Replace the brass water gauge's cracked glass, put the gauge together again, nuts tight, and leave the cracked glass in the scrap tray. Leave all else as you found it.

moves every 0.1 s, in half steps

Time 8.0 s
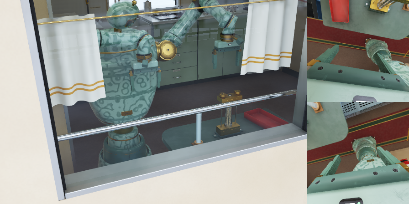C523 R486640611500600500404500471110e417576588 L582629648500600499405500470110e559562715

hold
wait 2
Re500498500 Le504496499
hold
Re500494500 L498500501e508490501
Re502494499 Le510488502
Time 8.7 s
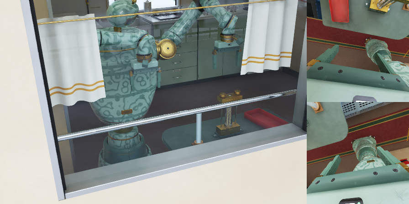C523 R486640611500600500404500471110e417575588 L582629648500600499405500470110e560561715

Re500492500 L498500501e511486501
R498502501e500492500 Le513488500
Re501490502 Le513486500
Re501488502 L500500500e513484500
Re501488502 Le514482498
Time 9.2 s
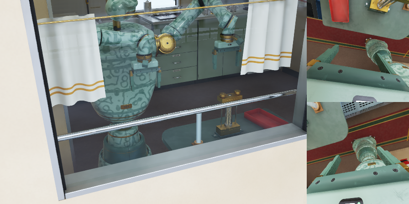C523 R486640611500600500404500471110e418572589 L582629648500600499405500470110e563557715

Re501488502 Le516480500
Re503486500 L498500501e517480499
Re503486500 Le517480499
R500500500e501486502 Le517480499
Re503484503 Le517480499
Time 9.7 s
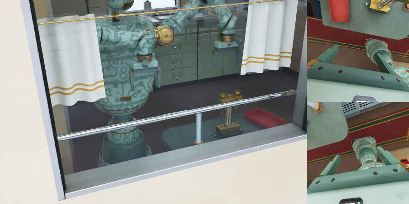C523 R486640611500600500404500471110e418568589 L582629648500600500405500470110e568552715

Re503484503 L498500501e517480499
Re503486503 Le516480497
Re503486503 Le516482497
Re503486503 Le516482497
Re503486503 Le516482497
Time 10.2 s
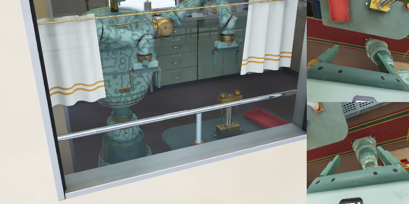C523 R486640611499600500404500471110e419564590 L582629648500600500405500470110e572547714

Re503486503 L500500503e516482497
R501498502e503486503 Le516484497
Re503486503 Le515484496
Re503486503 Le515486496
Re503486503 Le515486496
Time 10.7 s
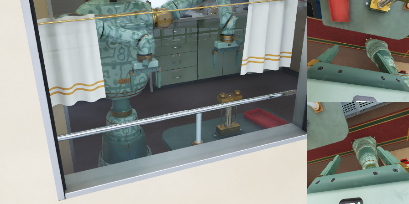C523 R486640611499600500404500471110e421561591 L582629648500600500405500470110e576543712

Re503486503 Le513488497
Re503486503 Le512490498
Re501486504 L498498501e512492498
R500498500502500499500e501486504 Le512492498
Re501488504 Le512492498
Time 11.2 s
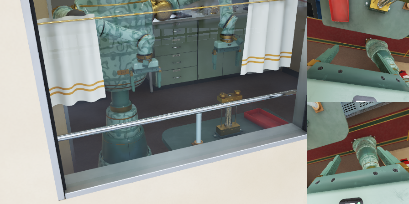C523 R486640611500600501404500471110e421557592 L582629648500600500404500471110e580540711

Re502488506 Le510494499
Re504488505 L498500501e508496501
Re504490505 Le507498502
Re502490506 Le507498502
Re504488507 L498496501500498500500e507500502
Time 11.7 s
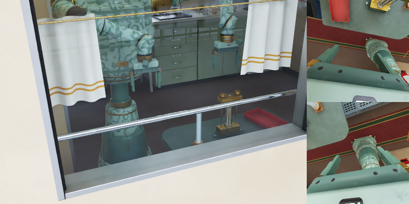C523 R486640611500600501404500471110e422554593 L582629648500600500404500471110e582539711

Re504488507 L500498503e505500503
R500498500500502500500
Re503494503 L500498500e503496500
Le502492499
Re500492503 L500496500e500490497
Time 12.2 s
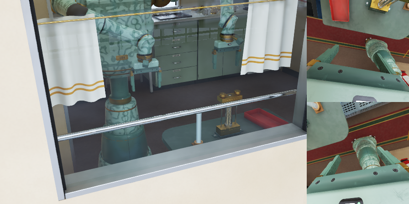C523 R486640611500600501404500471110e423552594 L582629648500600500405500470110e583538711

Le500492494
R498496501e501496502 Le500492497
hold
R500498500
hold
hold
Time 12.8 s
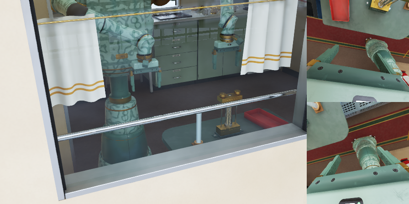C523 R486640611500600501404500471110e423551595 L582629648500600500405500470110e583537710

R486498499500492500500
R471496496500482500500
R446496495499468498500
R424496494499454498500
R406494491500444500500
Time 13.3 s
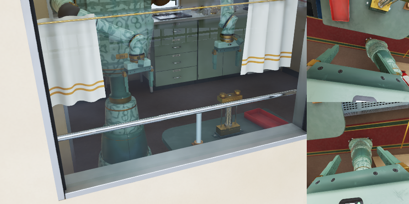C523 R476640610500600500413500450110e413550591 L582629648500600500405500470110e583537710

R396494488500438500500
R393496488500434500500
R393496488500434500500
R392494489498434501500
R392496489498434501500
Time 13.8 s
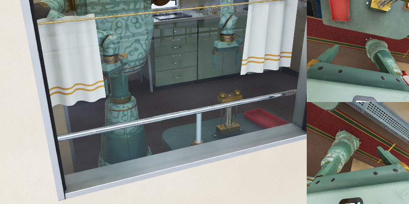C523 R450639607501600500451501413110e385549587 L582629648500600500405500470110e583537710

R393496488498434501500
R393496488498436501500
R403496490498442501500
R414496491500448503500
R440496493500462503500
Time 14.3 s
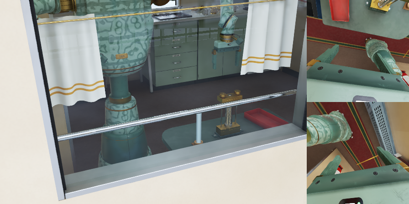C523 R420637604501600500511500401110e357547594 L582629648500600499405500470110e583537710

R462498495500476500500
R482500497500488500500
hold
hold
hold
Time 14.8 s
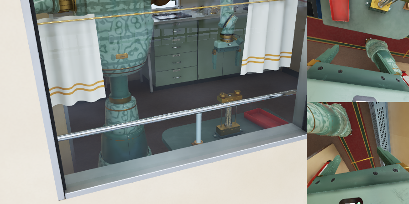C523 R415637604501600500523500403110e352547597 L582629648500600500405500470110e583537710

hold
L498500504500502500500
L495504510500506503500
L492508515501510507500
L484512519502514509500
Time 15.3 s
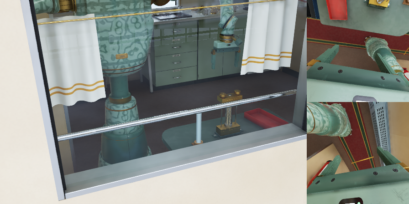C523 R415637604500600500523500403110e352547597 L581630650497600500403497475110e583539713

L477518519502520512500e498536525
Re497506503 L466522518500526516500e496552529
L452526514498532520500e491562526
L436528505495540522500e490570516
L420530492492548525500e488580505
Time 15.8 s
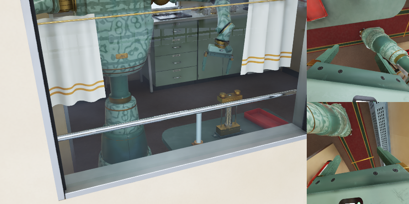C523 R415637604500600500523500403110e351547598 L568637653481598502402481506110e582553719

L405526478489558527500e487584488
L391524467486568530500e485588473
L386514452481572527500e483584455
L388510442480570522500e481578440
L399506433480564514500e478568422
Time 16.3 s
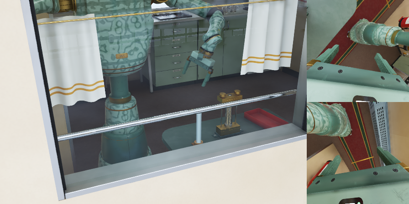C523 R415637604500600500523500403110e351547598 L540642642461592507432466564110e577576709

L413504425481558506500e479554410
L422498420480556498500e477538402
L427492420479554494500e476522397
L434484422480554488500e475508396
L444480427481552484500e473496397
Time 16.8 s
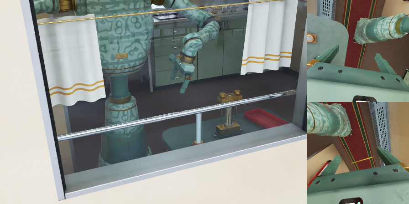C523 R415637604500600500523500403110e351547598 L520640621471595510473482595110e570585683

L452476431482550481500e473484403
L460474437482546479500e473476413
L468474446485542479500e475472424
L475474455486536480500e479468434
L483476462489530481500e482470447
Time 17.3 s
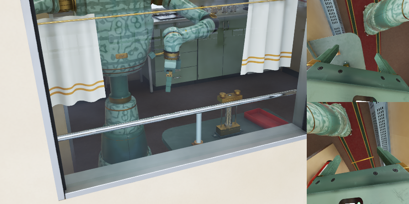C523 R415637604500600500523500403110e351547598 L511634606492600504511497599110e563579660

L490478469491524484500e484476459
L492484478492516488500e488482473
L495492488495508494500e493488485
L499496496
hold
L500498500500500500500
